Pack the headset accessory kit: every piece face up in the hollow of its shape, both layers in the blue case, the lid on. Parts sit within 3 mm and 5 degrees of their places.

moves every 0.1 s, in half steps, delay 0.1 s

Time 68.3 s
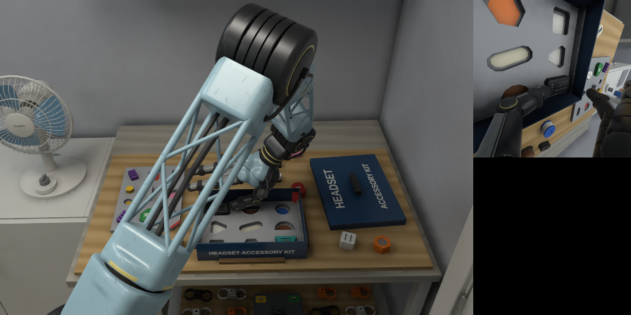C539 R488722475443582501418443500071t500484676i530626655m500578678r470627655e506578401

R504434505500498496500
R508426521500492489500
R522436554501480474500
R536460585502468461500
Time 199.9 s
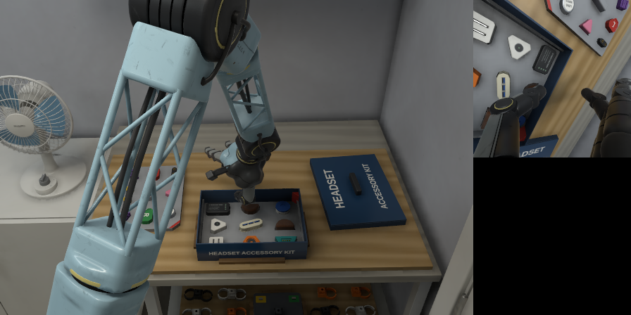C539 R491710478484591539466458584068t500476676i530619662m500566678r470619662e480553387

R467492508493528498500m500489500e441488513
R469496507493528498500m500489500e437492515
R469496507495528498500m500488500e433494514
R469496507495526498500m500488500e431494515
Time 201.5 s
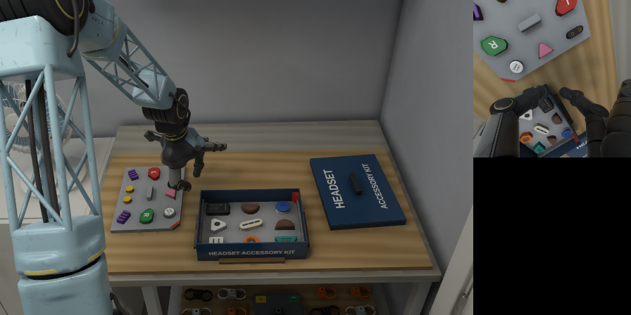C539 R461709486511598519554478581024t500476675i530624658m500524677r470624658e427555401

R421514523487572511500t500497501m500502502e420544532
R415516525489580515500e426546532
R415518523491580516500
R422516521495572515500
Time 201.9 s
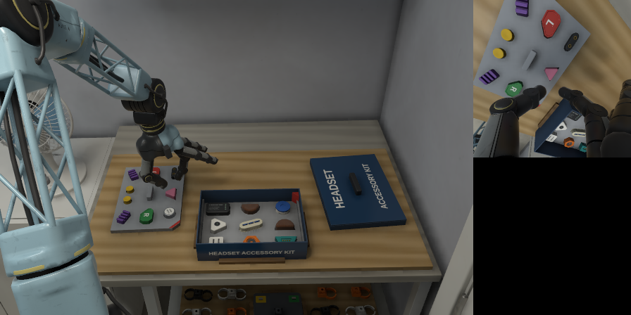C539 R445712490509599505589490545024t500476675i530625657m500523678r470625657e411563407

R440510516498556511500
R460506513499538509500
R479504506500520506500
hold
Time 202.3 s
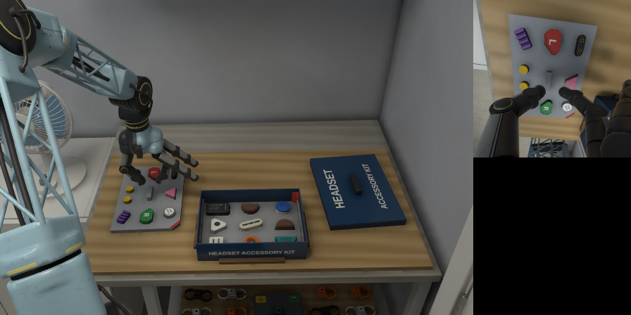C539 R431714493502600500600498504024t500475676i530625656m500523678r470625656e403569410

hold
hold
R500524500
R502548499
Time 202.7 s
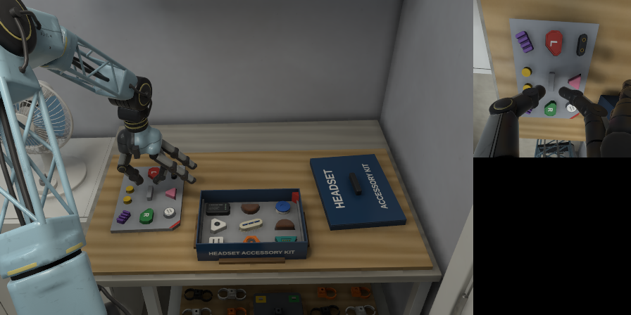C539 R430715494501600501600499501024t500475676i530625656m500523678r470625656e403569410

R503556501
R502542499
R500522500
hold
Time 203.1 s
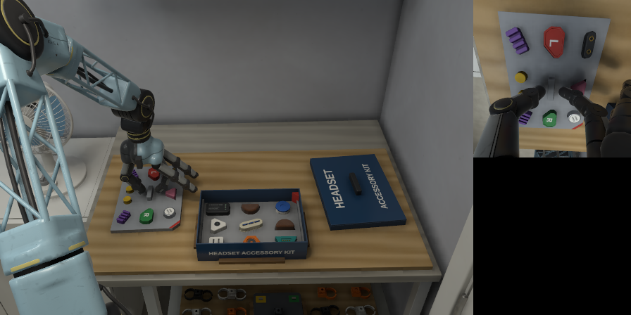C539 R431724494501600500600499502024t500475676i530625656m500523678r470625656e403574415

hold
hold
Rt500501500m500498500
Rt500504500m500495500
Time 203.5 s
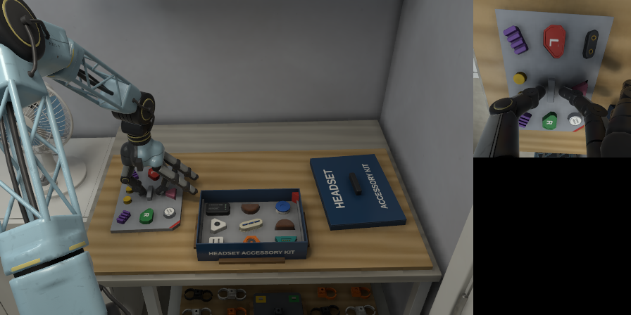C539 R431725494501600501600499501024t500475676i530625656m500523678r470625656e403575416

Rm500495500
Rt500504500m500495500
Rt500504500m500495500
Rt500504500m500495500
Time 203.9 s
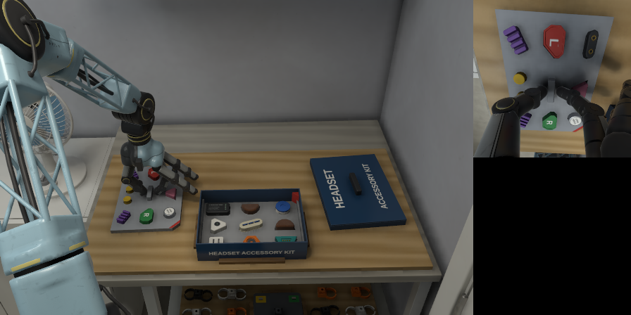C539 R431725494501600501600499501015t500479676i530625656m500517678r470625656e403575416

Rt500499500m500495500
Rm500498500
Rt500507497i500497503m500489495r500497503
Rt500516494i500493506m500479490r500493506
Rt500521491i500493506m500471484r500493506
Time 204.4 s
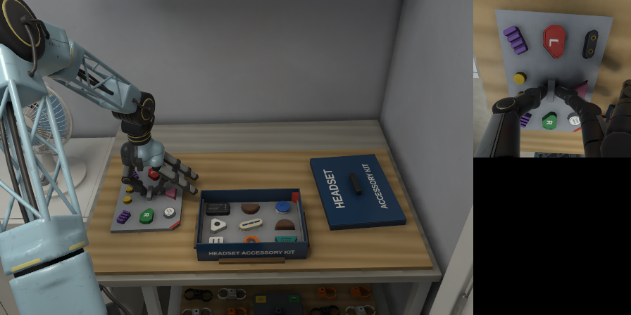C539 R431725494501600501600499501011t500479676i530625657m500514678r470625657e403575416

Ri500492506m500472485r500492506
Rt500519492i500492506r500492506
Ri500492506r500492506
Ri500492505r500492505
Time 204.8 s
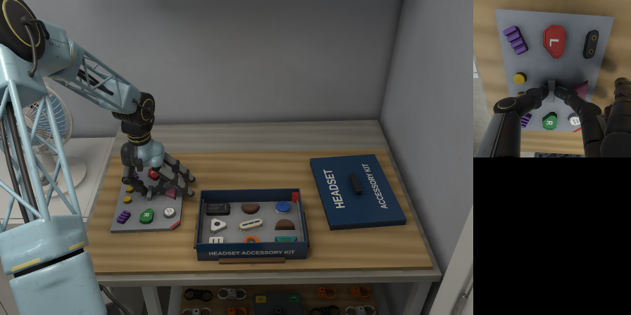C539 R431725494501600501600499501008t500482675i530615665m500513677r470615665e403575416

Ri500492505r500492505
Ri500492505r500492505
Ri500492505r500492505
hold
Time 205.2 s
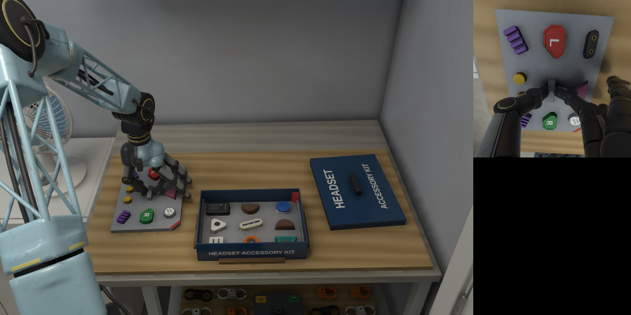C539 R431725494501600501600499501008t500482675i530605671m500513678r470605671e403575416

hold
R500476500
R502454499
R503428497
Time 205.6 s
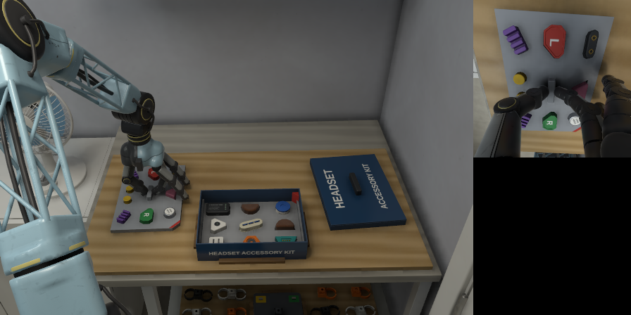C539 R431724494501600501600499501007t500482675i530600675m500513678r470600675e403574415

R509420495500494500500
R531426486498480501500
R556446473498464501500
R576464463498454501500
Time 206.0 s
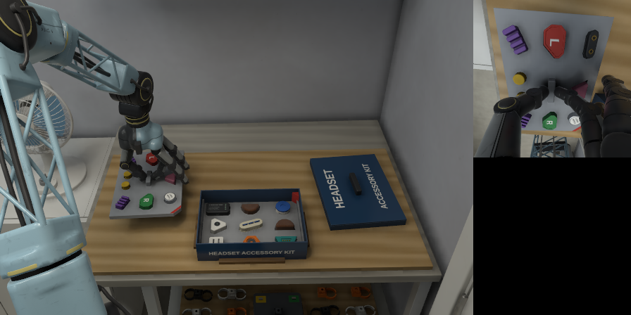C539 R433709493501600501600499507007t500482675i530600675m500513678r470600675e406566407

R582476461500450500500
R583482460500450500500
R582488461500450500500
R582490461498450501500
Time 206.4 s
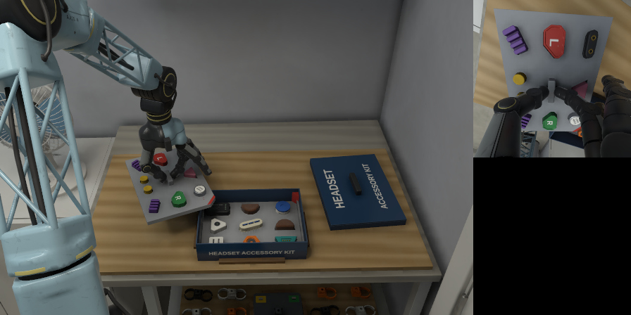C539 R449704485500600501591499541007t500482675i530600675m500513678r470600675e419558403

R581494459497450499500
R582498461499450498500
R580500462500448500500
R582500461500450500500
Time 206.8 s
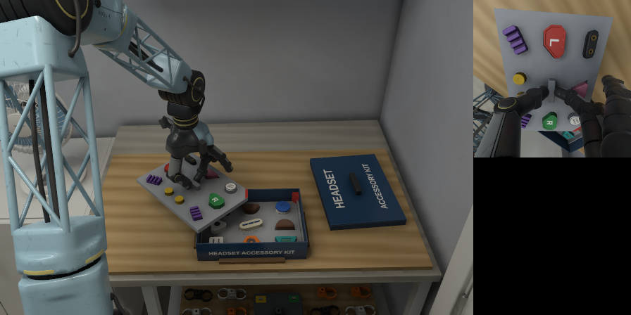C539 R466703477500600500570500571007t500482675i530600675m500513678r470600675e432554399

R582502461500450500500
R581502459500450500500
R582502461500450500500
R582502461499450498500
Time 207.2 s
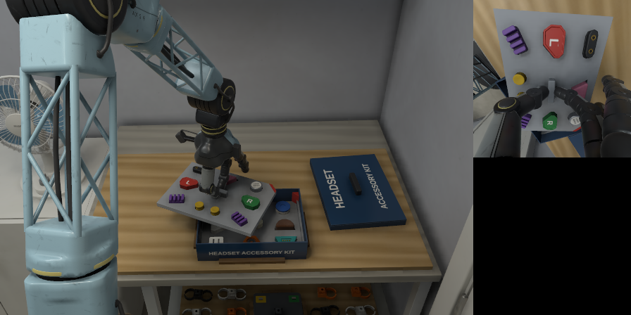C539 R483703468500600500540500592007t500482675i530600675m500513678r470600675e444552396

R576502463499454498500
R561500469500462500500
R544500479500474500500
R522498490499486498500
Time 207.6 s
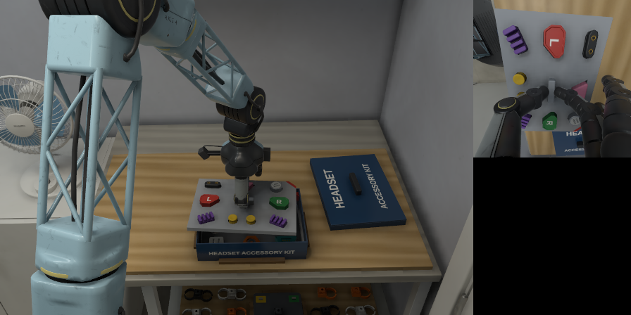C539 R498704461500600500508500600007t500482675i530600675m500513678r470600675e455551394

hold
hold
hold
R502510499506500498500
